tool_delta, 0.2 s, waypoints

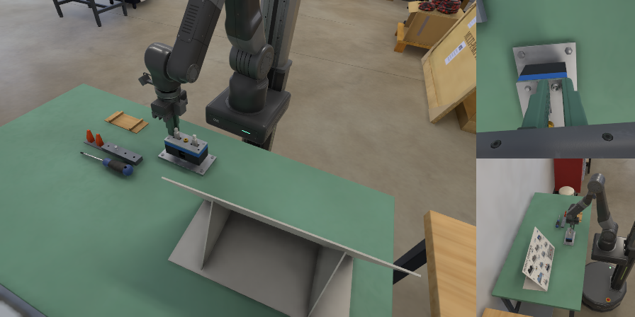R -167 522 622, 0 100 -1, 42 1 91, 13. Base. Camera 612, 5 71 70, 100 -7 0

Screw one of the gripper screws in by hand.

R500499500499501467487 B500500500
